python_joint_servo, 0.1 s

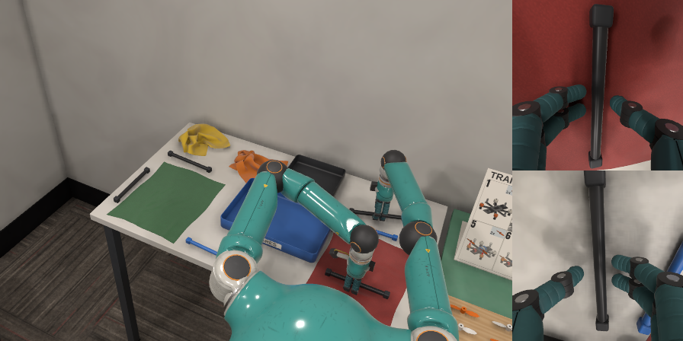R joints 126 16 -71 20 85 -88 -166, 706 -9 26, 11 3 -99, -95 -30 -11, 30, tips 0 -24 146, 12 23 147, -12 23 147. L joints 129 40 -81 124 -94 87 111, 391 -20 21, 23 -1 -97, 97 -3 23, 25, tips 0 22 146, 12 -20 146, -12 -20 146. Torso joints 320. Base. Camera -567 -84 1163, 71 29 -64, 42 -91 5
right.servo_j([2.196, 0.279, -1.245, 0.343, 1.486, -1.529, -2.905])
right.gripper.move(0.030)
right.move_thumb(0.000, -0.024, 0.146)
right.move_index(0.012, 0.023, 0.147)
right.move_middle(-0.012, 0.023, 0.147)
left.servo_j([2.245, 0.700, -1.406, 2.157, -1.649, 1.512, 1.930])
left.gripper.move(0.025)
left.move_thumb(0.000, 0.022, 0.146)
left.move_index(0.012, -0.020, 0.146)
left.move_middle(-0.012, -0.020, 0.146)
torso.move(0.320)
base.move(0.000, 0.000, 0.000)

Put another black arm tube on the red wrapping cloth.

right.servo_j([2.195, 0.280, -1.245, 0.347, 1.486, -1.529, -2.904])
right.move_thumb(0.000, -0.025, 0.145)
left.servo_j([2.272, 0.707, -1.375, 2.155, -1.596, 1.536, 1.923])
left.gripper.move(0.026)
left.move_thumb(0.000, 0.021, 0.146)
left.move_index(0.012, -0.022, 0.147)
left.move_middle(-0.012, -0.021, 0.146)
